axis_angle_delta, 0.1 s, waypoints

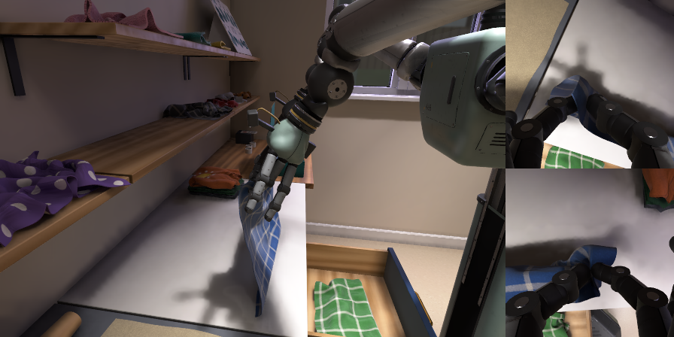R 537 -113 1046, 50 0 -86, 1 -100 0, 0, tips 0 -8 144, 23 77 145, 0 9 147, -23 87 141. L 537 257 1049, 55 0 -84, 32 -92 21, 0, tips 0 5 145, 23 -86 142, 0 -11 148, -23 -78 145. Base. Camera 445 797 1268, 16 -93 -32, -98 -18 2

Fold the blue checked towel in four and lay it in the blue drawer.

right position: 2.7 0.0 -2.2; rotation: 0.54 -0.80 0.27 0.3; thumb: 0.0 1.4 -0.7; index: 0.0 0.0 0.0; middle: 0.0 -2.4 -1.3; ring: 0.0 0.2 -0.1
left position: 2.8 0.0 -2.3; rotation: -0.15 -0.90 -0.41 0.2; thumb: 0.0 -3.3 -2.4; index: 0.0 0.0 0.0; middle: 0.0 4.9 -3.9; ring: 0.0 0.0 0.0
base: 0.0 0.0 0.0
